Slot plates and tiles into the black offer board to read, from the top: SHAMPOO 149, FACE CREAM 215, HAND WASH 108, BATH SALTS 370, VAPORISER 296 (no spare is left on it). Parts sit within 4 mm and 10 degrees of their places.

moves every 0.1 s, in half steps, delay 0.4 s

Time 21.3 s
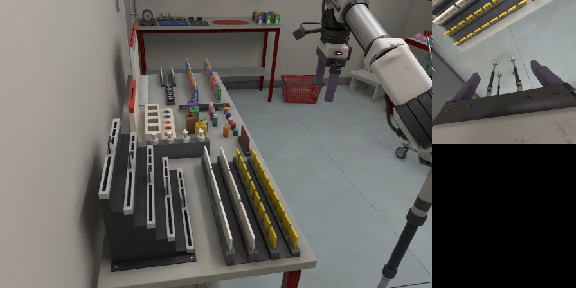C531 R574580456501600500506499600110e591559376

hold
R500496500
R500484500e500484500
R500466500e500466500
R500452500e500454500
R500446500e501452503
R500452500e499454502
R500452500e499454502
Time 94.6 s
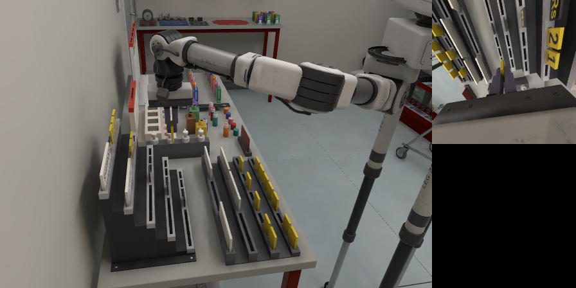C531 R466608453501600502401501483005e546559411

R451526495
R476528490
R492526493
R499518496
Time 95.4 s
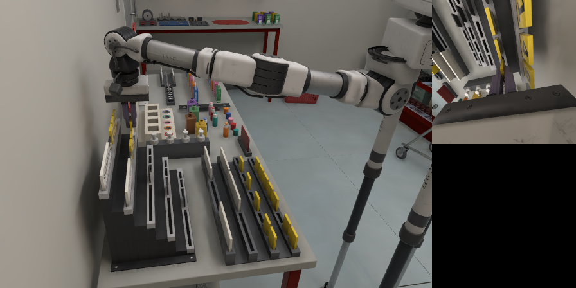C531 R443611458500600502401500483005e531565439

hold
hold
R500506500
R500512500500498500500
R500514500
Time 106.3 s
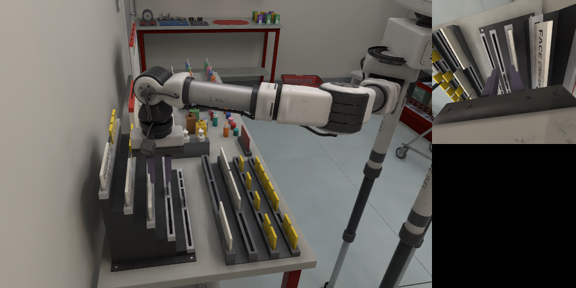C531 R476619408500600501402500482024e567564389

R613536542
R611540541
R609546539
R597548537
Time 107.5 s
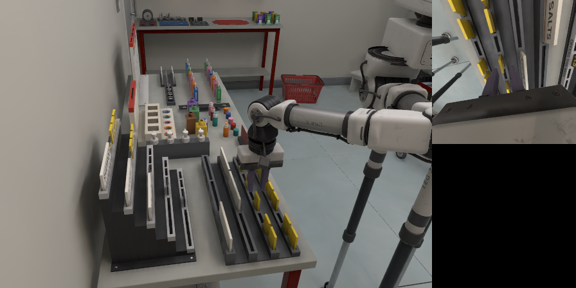C531 R532643428500600501402500482024e602569374

hold
hold
R498518499502502501500
R499536497
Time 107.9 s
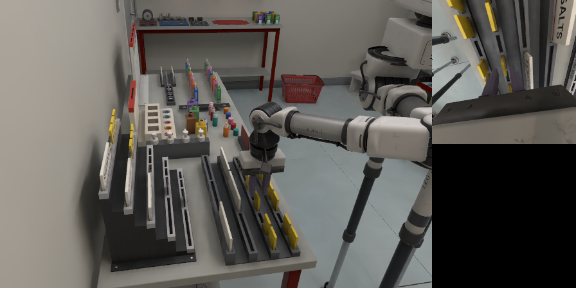C531 R532646428500600500402501482024e602570374

R500538500
R500526500
hold
R500504500
hold
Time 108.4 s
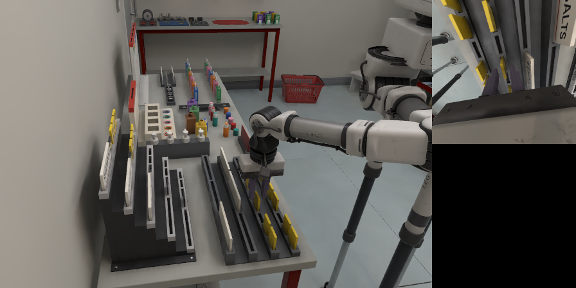C531 R532650428500600501402501482024e602573373

R500500500500500500476
hold
hold
hold
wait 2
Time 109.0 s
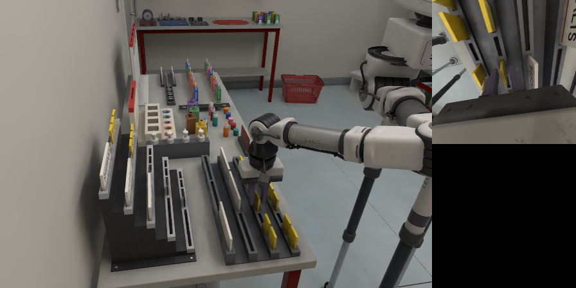C531 R532653428500600501402501482024e601574373

hold
hold
R500480500
R498458499
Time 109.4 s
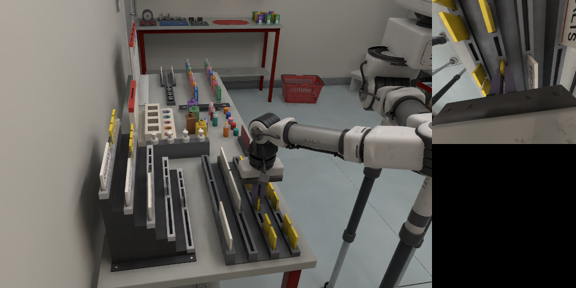C531 R532653428500600501402501482005e601574373

R482438503
R462428507
R433426512
R411432516
R395440519
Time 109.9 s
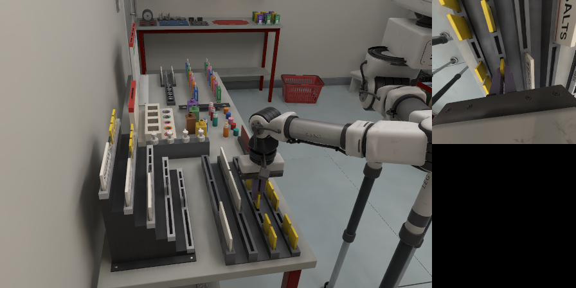C531 R531645428500600501402500482005e601570374

R390448522
R386454521499500502500
R385460520
R383466518
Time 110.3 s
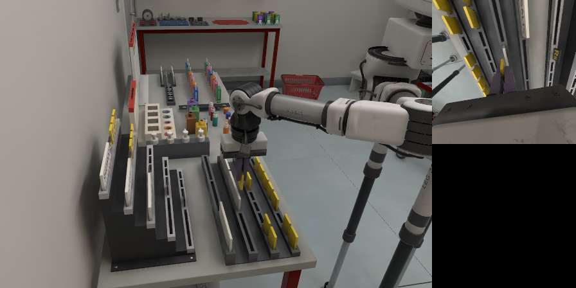C531 R515631431501600502402501482005e587564378

R383470518
R379476516
R381480513
R393490508
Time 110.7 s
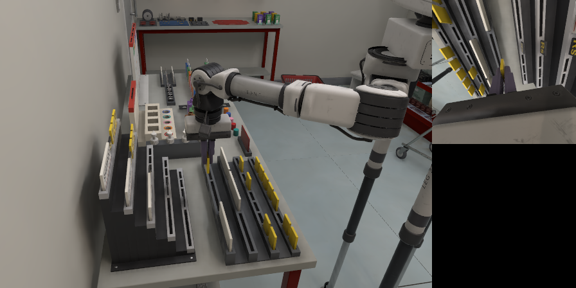C531 R491622436500600502402501483005e568562388

R410498501499500502500
R434512496
R456522492
R479526493
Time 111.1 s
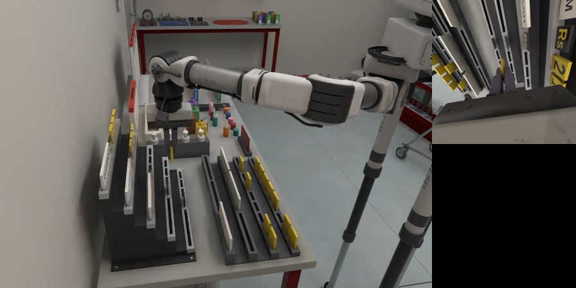C531 R468618439500600503402501483005e551563403

R493522496
R498518499
R500512500
R500508500
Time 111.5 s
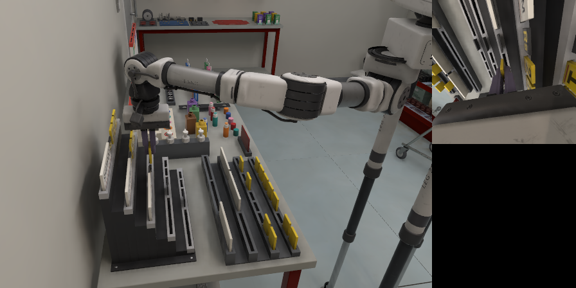C531 R458621439500600503402500483005e544566410

hold
hold
hold
R500506500
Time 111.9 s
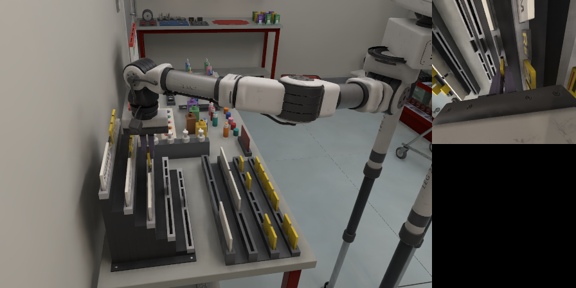C531 R458624439500600503402500483005e544568410

R501510498
R501514498
R500514500
R500518500
R500518500
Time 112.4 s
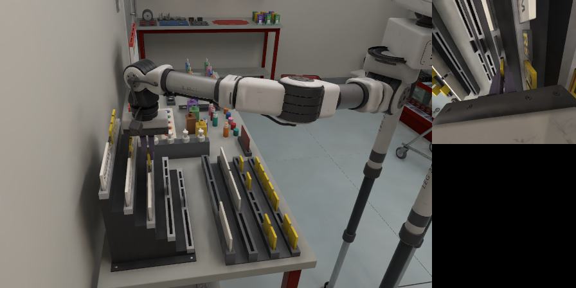C531 R458625438500600503402500483005e544568410

R500512500
hold
hold
R500502500500500500519
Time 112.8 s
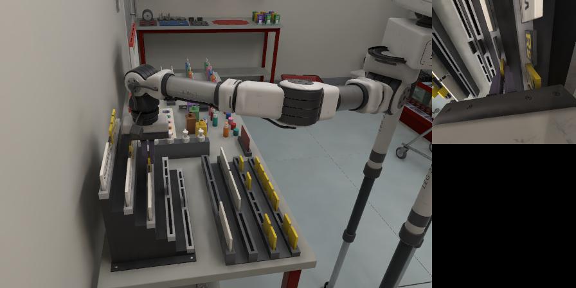C531 R458628438500600503402500483005e544570410

hold
hold
hold
hold
hold
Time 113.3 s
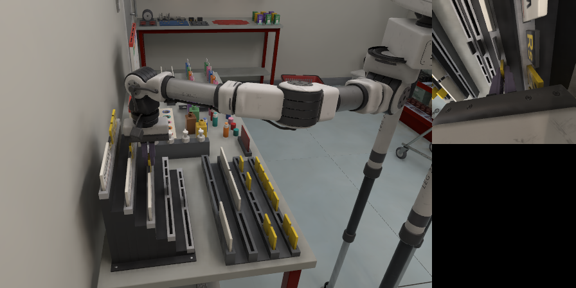C531 R458629438500600503402500483005e544570410

R500494500
R500474500
R503452497
R516444490
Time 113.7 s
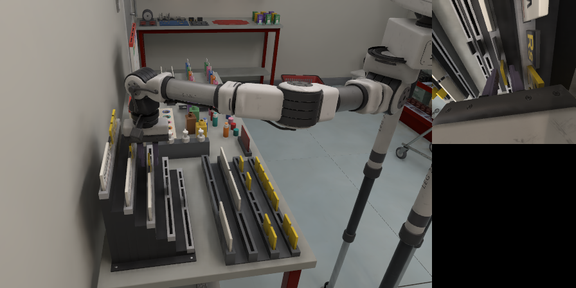C531 R458629438500600503402500483024e544570410

R535450482
R566480464
R594508448
R609526440
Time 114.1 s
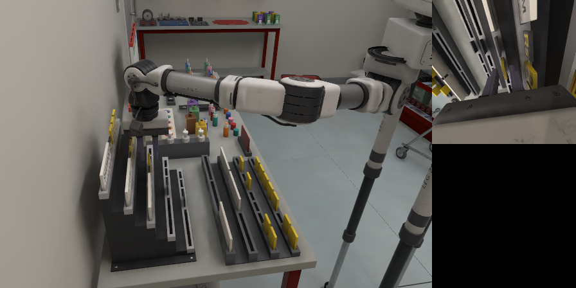C531 R459621438499600503401500483024e545566409

R613528441
R611530441
R611530441
R611530441
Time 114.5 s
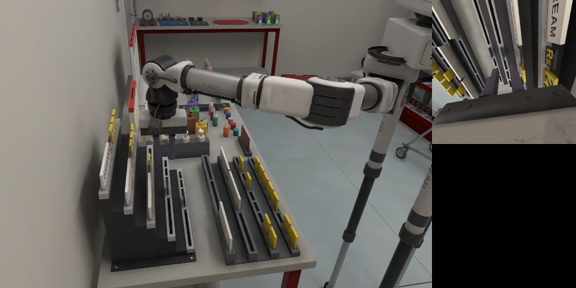C531 R476621428499600502402499483024e560563394

R611532441
R611534441
R610534443
R609536442e614520477
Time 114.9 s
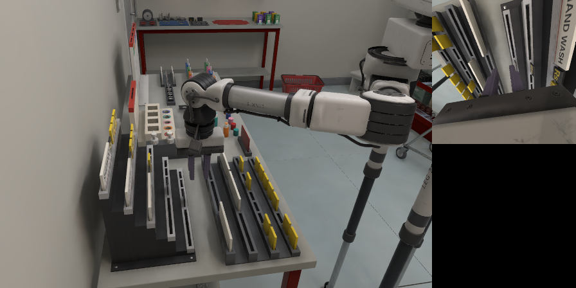C531 R498627416499600502402499483024e582564380

R603540445
R593540452
R576538459499500497500
R553536471
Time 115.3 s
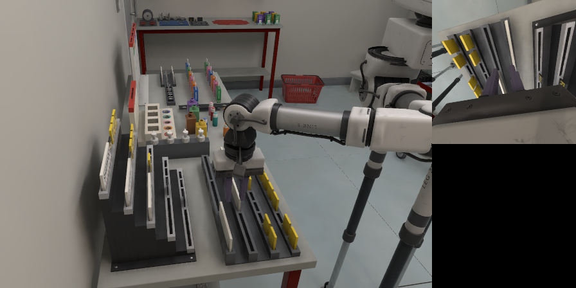C531 R520634404499600502402499483024e606567373

R535534482
R518526491
R505518497
R500510500
